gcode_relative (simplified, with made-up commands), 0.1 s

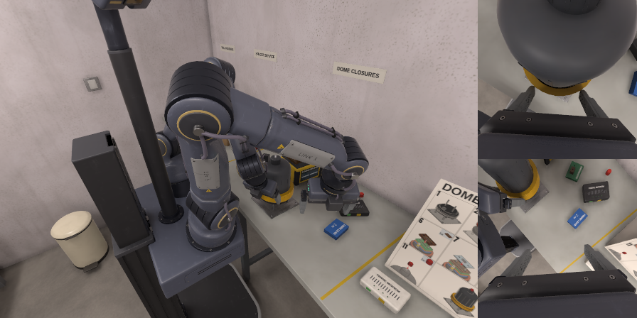R 324 -347 1068, 18 25 -95, 81 -59 0, 106. L 307 -105 944, 41 19 -89, 43 -90 1, 89. Base. Camera -90 -644 1548, 40 74 -54, 86 -51 -7

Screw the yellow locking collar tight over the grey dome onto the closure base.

T1 G91 G1 X-0.4 Y0.1 Z0.2
T2 G91 G1 X-2.0 Y7.3 Z-0.1 A0.0 B0.1 C-6.9 S83.8
